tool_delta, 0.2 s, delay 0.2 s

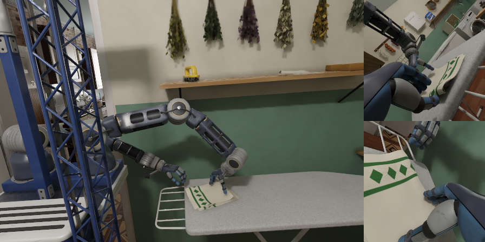R 136 553 856, -2 100 2, -55 -3 84, 81, tips 12 -10 103, 17 87 105, 3 90 105, -11 90 102. L -45 540 900, 53 81 -25, -73 59 35, 23, tips 12 -22 104, 18 -57 105, 3 -57 105, -10 -57 102. Camera 1470, -2 24 97, 100 7 0

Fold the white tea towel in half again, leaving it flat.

R485497508t500500500i500503499m500500500r500500500 L500500500500500500499t500500500i500500500m500500500r500500499
